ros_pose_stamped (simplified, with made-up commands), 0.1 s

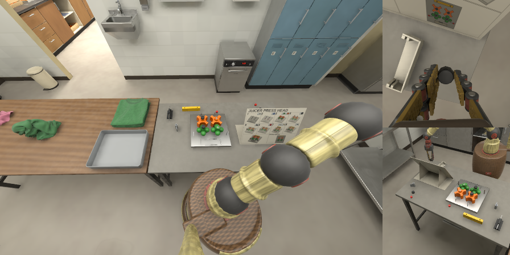R 104 -670 913, 0 -1 -100, -4 -100 1, 29. Base. Camera 37 156 1740, 51 -20 -84, -37 -93 0
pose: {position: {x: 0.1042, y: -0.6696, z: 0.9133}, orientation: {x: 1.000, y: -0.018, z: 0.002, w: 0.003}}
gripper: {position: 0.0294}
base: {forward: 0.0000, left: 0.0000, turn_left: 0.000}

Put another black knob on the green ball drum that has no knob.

pose: {position: {x: 0.1112, y: -0.6634, z: 0.9686}, orientation: {x: 0.997, y: 0.074, z: 0.004, w: -0.001}}
gripper: {position: 0.0205}
